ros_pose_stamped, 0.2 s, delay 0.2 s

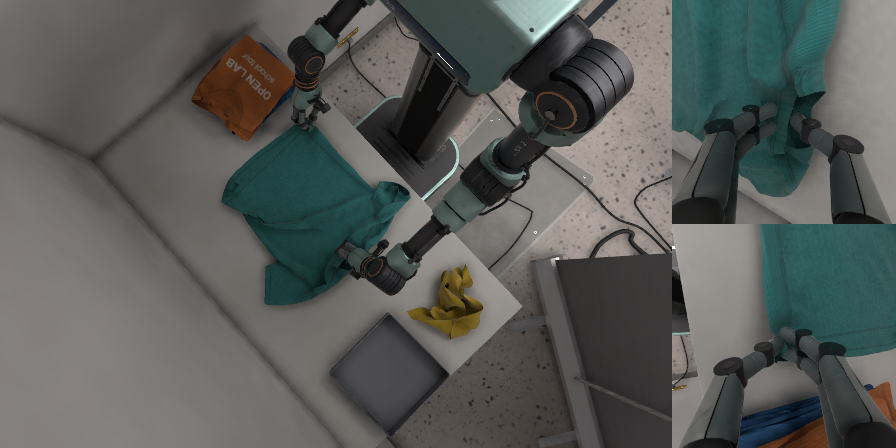R 270 -177 42, 29 27 -92, 95 1 31, 0, tips 0 -9 146, 12 3 148, -12 3 146. L 437 168 24, 11 -40 -91, 0 91 -41, 14, tips 0 16 145, 12 -15 147, -12 -16 146. Base. Camera 496 179 1322, -7 -7 -99, -74 67 0
right_pose: {position: {x: 0.2705, y: -0.1771, z: 0.0416}, orientation: {x: 0.675, y: 0.709, z: 0.205, w: 0.012}}
right_gripper: {position: 0.0000}
right_thumb: {thumb_x: 0.0000, thumb_y: -0.0085, thumb_z: 0.1459}
right_index: {index_x: 0.0115, index_y: 0.0033, index_z: 0.1477}
right_middle: {middle_x: -0.0115, middle_y: 0.0034, middle_z: 0.1461}
left_pose: {position: {x: 0.4370, y: 0.1682, z: 0.0243}, orientation: {x: -0.013, y: 0.977, z: -0.208, w: 0.054}}
left_gripper: {position: 0.0144}
left_thumb: {thumb_x: 0.0000, thumb_y: 0.0157, thumb_z: 0.1455}
left_index: {index_x: 0.0115, index_y: -0.0154, index_z: 0.1465}
left_middle: {middle_x: -0.0115, middle_y: -0.0162, middle_z: 0.1464}
base: {forward: 0.0000, left: 0.0000, turn_left: 0.000}

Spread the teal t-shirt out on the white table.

right_gripper: {position: 0.0005}
right_thumb: {thumb_x: 0.0000, thumb_y: 0.0074, thumb_z: 0.1380}
right_index: {index_x: 0.0115, index_y: -0.0105, index_z: 0.1409}
right_middle: {middle_x: -0.0115, middle_y: -0.0057, middle_z: 0.1419}
left_pose: {position: {x: 0.4372, y: 0.1630, z: 0.0218}, orientation: {x: -0.013, y: 0.977, z: -0.208, w: 0.053}}
left_gripper: {position: 0.0010}
left_thumb: {thumb_x: 0.0000, thumb_y: 0.0079, thumb_z: 0.1455}
left_index: {index_x: 0.0115, index_y: -0.0081, index_z: 0.1465}
left_middle: {middle_x: -0.0115, middle_y: -0.0100, middle_z: 0.1464}
